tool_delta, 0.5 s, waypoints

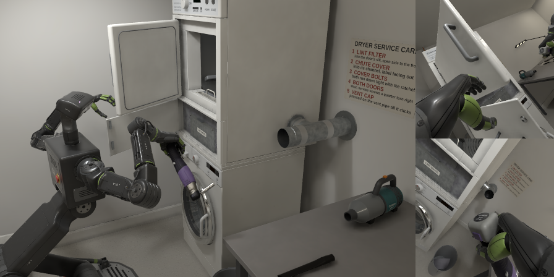R -150 627 1461, 26 95 14, 83 -30 48, 14, tips 18 28 124, 21 60 125, 4 54 123, -12 63 121, -27 67 109. L -537 556 1900, 77 63 -6, -63 78 5, 70, tips 15 -5 124, 21 -89 125, 4 -90 125, -12 -90 122, -28 -92 108. Base. Camera 914, 0 36 93, 100 1 0

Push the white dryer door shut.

R500500497500497499486t492514496i500496499m500499500r500499500l501496499 L499501500500500500501t500499500i500500500m500500500r500500500l500500500 B500500500
